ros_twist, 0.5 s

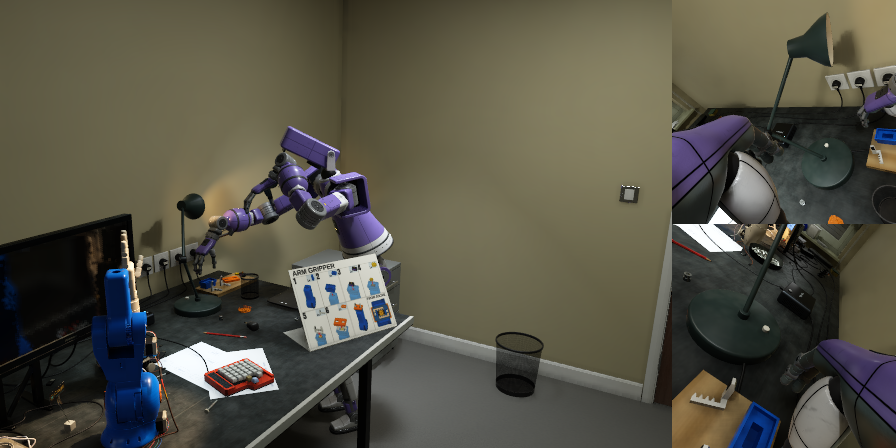R 643 -71 104, -1 0 -100, 75 66 0, 84, tips 15 -3 124, 24 97 125, 6 97 125, -10 40 66. L 430 172 422, 0 0 -100, -100 0 0, 96, tips 15 12 123, 21 -106 124, 4 -106 125, -13 -107 122. Base. Camera 829 2420 908, -30 -92 -23, -95 31 1

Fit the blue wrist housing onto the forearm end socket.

right_twist: {linear: {x: -0.003, y: 0.000, z: -0.039}, angular: {x: -0.01, y: 0.00, z: -0.01}}
right_gripper: {position: 0.084}
right_thumb: {thumb_x: 0.000, thumb_y: 0.000, thumb_z: 0.000}
right_index: {index_x: 0.000, index_y: 0.000, index_z: 0.000}
right_middle: {middle_x: 0.000, middle_y: 0.000, middle_z: 0.000}
right_ring: {ring_x: 0.000, ring_y: 0.000, ring_z: 0.000}
left_twist: {linear: {x: 0.000, y: 0.000, z: 0.000}, angular: {x: 0.00, y: 0.00, z: 0.00}}
left_gripper: {position: 0.096}
left_thumb: {thumb_x: 0.000, thumb_y: 0.000, thumb_z: 0.000}
left_index: {index_x: 0.000, index_y: 0.000, index_z: 0.000}
left_middle: {middle_x: 0.000, middle_y: 0.000, middle_z: 0.000}
left_ring: {ring_x: 0.000, ring_y: 0.000, ring_z: 0.000}
cmd_vel: {linear: {x: 0.000, y: 0.000}, angular: {z: 0.000}}
